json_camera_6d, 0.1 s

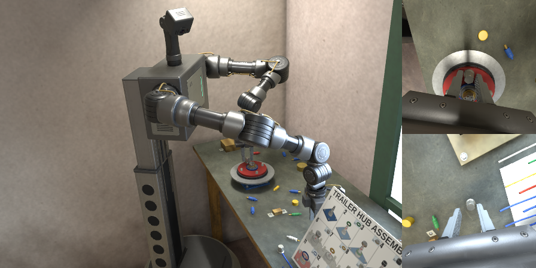R 422 323 1392, 9 90 43, 8 42 -90, 34. L 220 113 1771, 9 90 42, 99 -11 2, 27. Base. Camera 971, -9 -90 -43
{"right": {"position": [0.422, 0.323, 1.392], "rotation": [0.993, -0.113, 0.037, 0.081, 0.421, -0.903], "gripper": 0.034}, "left": {"position": [0.220, 0.113, 1.771], "rotation": [-0.063, -0.420, 0.906, 0.994, -0.107, 0.020], "gripper": 0.027}, "base": [0.000, 0.000, 0.000]}

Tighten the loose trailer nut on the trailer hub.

{"right": {"position": [0.422, 0.322, 1.392], "rotation": [0.993, -0.113, 0.037, 0.081, 0.421, -0.903], "gripper": 0.034}, "left": {"position": [0.220, 0.113, 1.771], "rotation": [-0.049, -0.421, 0.906, 0.995, -0.101, 0.007], "gripper": 0.010}, "base": [0.000, 0.000, 0.000]}
